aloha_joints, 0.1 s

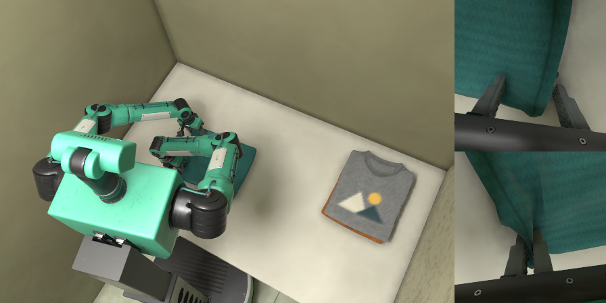R joints 54 -6 -112 68 61 -78 99, 407 87 30, -4 -25 -97, -18 -95 25, 8. L joints 57 15 -99 57 79 -52 -145, 607 71 22, -3 -17 -99, 17 97 -17, 62. Torso joints 865. Base. Camera -221 -542 1792, 39 23 -89, 26 -96 -13
[0.990, 0.260, -1.734, 0.995, 1.374, -0.916, -2.524, 0.57, 0.942, -0.108, -1.951, 1.187, 1.072, -1.363, 1.720, 0.07, 0.865, 0.000, 0.000, 0.000]

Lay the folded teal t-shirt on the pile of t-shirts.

[0.990, 0.252, -1.735, 0.993, 1.369, -0.917, -2.515, 0.57, 0.942, -0.107, -1.950, 1.188, 1.071, -1.361, 1.719, 0.00, 0.865, 0.000, 0.000, 0.000]
